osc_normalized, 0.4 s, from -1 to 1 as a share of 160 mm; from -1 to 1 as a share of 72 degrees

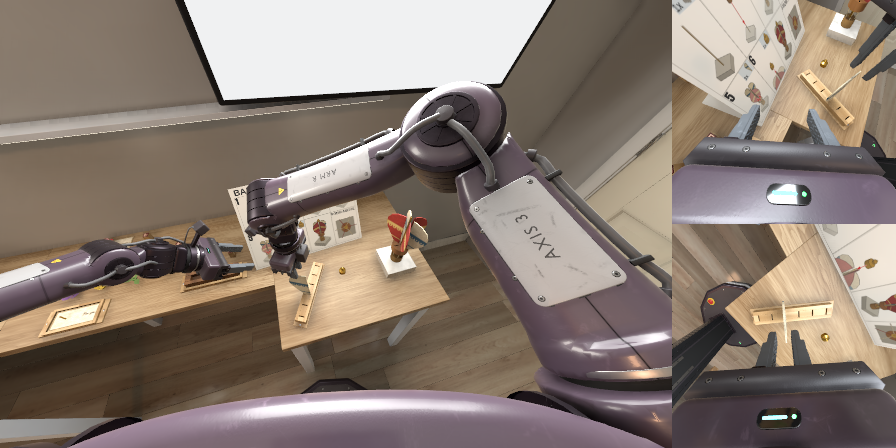R 440 93 181, -1 -4 -100, 96 -28 0, 20. L 491 248 177, 41 -59 -69, -82 -57 0, 68. Base. Camera 133 0 734, 65 -4 -76, -5 -100 0

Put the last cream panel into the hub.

[0.000, 0.004, -0.026, -0.002, 0.001, 0.019, 0.64, 0.000, 0.000, 0.000, 0.000, 0.000, 0.000, -0.24, 0.000, 0.000, 0.000]
